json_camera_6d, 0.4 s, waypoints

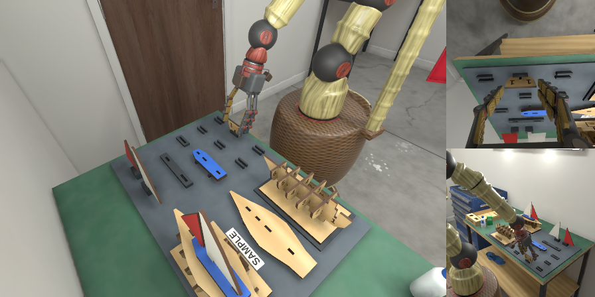R 38 -88 816, -27 84 48, 61 53 -59, 82. Base. Camera 1361, -4 -73 -69
{"arm": {"position": [0.038, -0.088, 0.816], "rotation": [0.745, -0.134, 0.653, 0.611, 0.531, -0.588], "gripper": 0.082}, "base": [0.000, 0.000, 0.000]}

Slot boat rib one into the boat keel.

{"arm": {"position": [0.038, -0.088, 0.816], "rotation": [0.745, -0.134, 0.654, 0.611, 0.530, -0.588], "gripper": 0.060}, "base": [0.000, 0.000, 0.000]}
